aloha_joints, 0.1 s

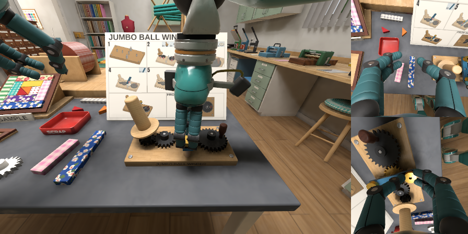R joints 86 37 -77 104 81 -84 -83, 402 -28 73, 0 0 -100, -98 22 0, 16, tips 0 -17 145, 12 15 146, -12 16 147. L joints 49 66 -26 137 -127 97 -24, 449 246 204, 58 1 -81, 2 -100 1, 31, tips 0 24 145, 12 -24 147, -12 -24 147. Torso joints 477. Base. Head 0 32. Camera 197 0 251, 85 0 -53, 0 -100 0
[0.847, 1.153, -0.450, 2.385, -2.213, 1.689, -0.420, 0.25, 0.000, 0.024, 0.145, 0.012, -0.024, 0.147, -0.012, -0.024, 0.147, 1.497, 0.641, -1.340, 1.806, 1.413, -1.472, -1.444, 0.13, 0.000, -0.017, 0.145, 0.012, 0.015, 0.146, -0.012, 0.016, 0.147, 0.477, 0.000, 0.000, 0.000, 0.002, 0.562]

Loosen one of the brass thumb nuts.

[0.849, 1.152, -0.451, 2.385, -2.213, 1.691, -0.420, 0.25, 0.000, 0.025, 0.146, 0.012, -0.024, 0.147, -0.012, -0.024, 0.147, 1.514, 0.645, -1.359, 1.804, 1.425, -1.454, -1.968, 0.01, 0.000, -0.005, 0.140, 0.012, 0.006, 0.143, -0.012, 0.005, 0.143, 0.476, 0.000, 0.000, 0.000, 0.002, 0.561]
